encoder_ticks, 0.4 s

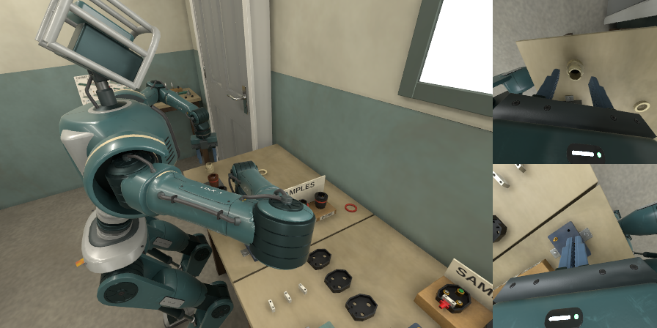R joints 91 57 -113 136 -103 89 11, 279 -249 45, -9 -24 -97, -94 35 0, 4. L joints 94 69 -110 137 -101 78 -40, 303 245 61, 0 0 -100, 95 -32 0, 56. Torso joints 341. Base. Camera 103 -684 598, 33 79 -53, 90 -43 -8
3086,2699,760,3598,873,3062,2172,4,3113,2833,796,3604,896,2930,1596,56,341,0,0,2048

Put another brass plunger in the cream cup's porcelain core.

3128,2540,827,3589,1001,3091,2300,0,3113,2833,796,3604,896,2930,1596,56,341,0,0,2048
